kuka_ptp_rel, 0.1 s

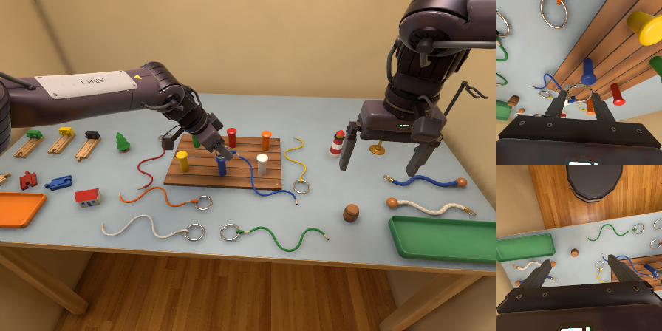R joints 138 27 -130 95 -73 40 148, 513 -180 272, 0 0 -100, 0 100 0, 110. L joints 105 30 -125 68 -36 27 87, 689 151 123, 29 -40 -87, 81 58 0, 51. Torso joints 677. Camera 139 11 612, 71 9 -70, 13 -99 0

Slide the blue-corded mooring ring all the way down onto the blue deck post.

L: PTP_REL {A1 -0.62, A2 -0.24, A3 -0.12, A4 -0.94, A5 0.33, A6 0.29, A7 -0.38}
L: GRIP(41.0)
